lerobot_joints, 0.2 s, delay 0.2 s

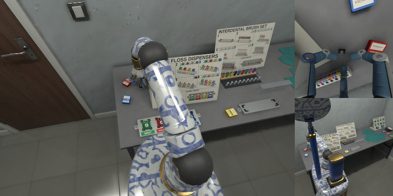R joints -12 60 -7 73 8 47 -24, 629 81 42, 1 0 -100, 89 46 1, 33, tips 0 -25 133, 22 13 133, -21 12 132. Torso joints 567. Base. Head -10 57. Camera 10 139 798, 54 -10 -83, -17 -98 0
{"j1.pos": -11.8, "j2.pos": 59.9, "j3.pos": -6.5, "j4.pos": 72.7, "j5.pos": 7.8, "j6.pos": 47.4, "j7.pos": -23.8, "grip.pos": 23, "thumb_x.pos": 0.0, "thumb_y.pos": -24.7, "thumb_z.pos": 132.9, "index_x.pos": 21.6, "index_y.pos": 12.6, "index_z.pos": 133.0, "middle_x.pos": -21.4, "middle_y.pos": 11.8, "middle_z.pos": 132.5, "t1.pos": 566.6, "forward.pos": 0.0, "left.pos": 0.0, "turn_left.pos": 0.0, "pan.pos": -10.0, "tilt.pos": 56.6}

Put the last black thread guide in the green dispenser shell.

{"j1.pos": -11.3, "j2.pos": 60.6, "j3.pos": -6.4, "j4.pos": 72.6, "j5.pos": 7.8, "j6.pos": 46.8, "j7.pos": -24.3, "grip.pos": 23, "thumb_x.pos": 0.0, "thumb_y.pos": -24.6, "thumb_z.pos": 132.9, "index_x.pos": 21.9, "index_y.pos": 12.9, "index_z.pos": 133.0, "middle_x.pos": -21.5, "middle_y.pos": 11.8, "middle_z.pos": 132.4, "t1.pos": 566.6, "forward.pos": -0.2, "left.pos": 0.2, "turn_left.pos": 0.0, "pan.pos": -9.9, "tilt.pos": 56.6}
